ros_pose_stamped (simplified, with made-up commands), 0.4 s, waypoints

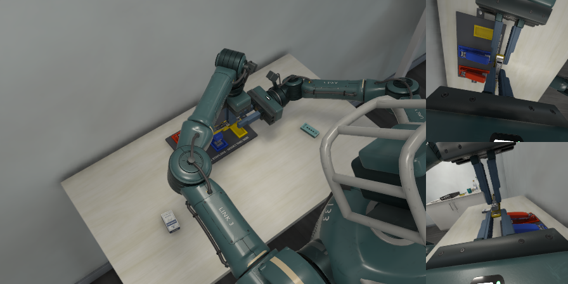R 531 -48 127, 1 100 0, 100 -1 1, 18. L 531 -19 160, 0 -1 -100, -100 0 0, 8. Base. Camera -68 467 1124, 47 -34 -81, -59 -81 -1
right_pose: {position: {x: 0.5309, y: -0.0476, z: 0.1269}, orientation: {x: -0.502, y: -0.500, z: -0.504, w: 0.494}}
right_gripper: {position: 0.0184}
left_pose: {position: {x: 0.5307, y: -0.0192, z: 0.1605}, orientation: {x: 0.706, y: -0.708, z: 0.005, w: 0.005}}
left_gripper: {position: 0.0081}
base: {forward: 0.0000, left: 0.0000, turn_left: 0.000}

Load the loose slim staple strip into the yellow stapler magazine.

right_pose: {position: {x: 0.5314, y: -0.0475, z: 0.1271}, orientation: {x: -0.501, y: -0.500, z: -0.504, w: 0.494}}
right_gripper: {position: 0.0138}
left_pose: {position: {x: 0.5309, y: -0.0191, z: 0.1580}, orientation: {x: 0.706, y: -0.708, z: 0.004, w: 0.006}}
left_gripper: {position: 0.0062}
base: {forward: -0.0001, left: 0.0000, turn_left: 0.000}
